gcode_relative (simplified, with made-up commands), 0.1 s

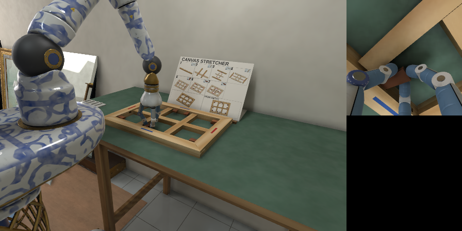R 426 -71 27, 0 3 -100, 34 -94 -3, 18, tips 0 -20 148, 11 5 147, -15 10 148. Base. Camera -218 -581 404, 79 49 -38, 54 -84 3

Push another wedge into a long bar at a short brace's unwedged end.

G91 G1 X0.0 Y0.0 Z0.0 A0.0 B0.0 C0.0 S2.3
